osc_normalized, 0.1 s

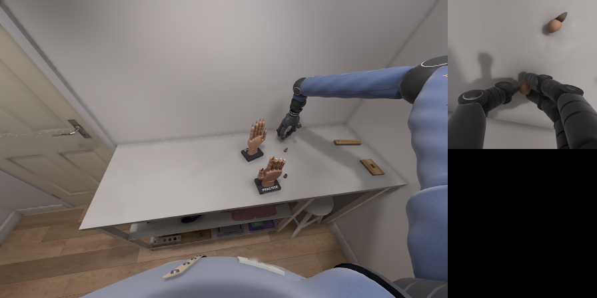R 913 -395 892, 0 0 -100, -31 95 0, 7, tips 0 -15 177, 15 12 178, -15 17 178. Base. Camera 138 -4 1609, 66 3 -75, 4 -100 0

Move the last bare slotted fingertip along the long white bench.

[-0.011, -0.022, -0.003, 0.000, -0.002, 0.157, 1.00, 0.000, 0.000, 0.000, 0.000, 0.000, 0.000, 0.000, 0.000, 0.000, 0.000, 0.000, 0.000]
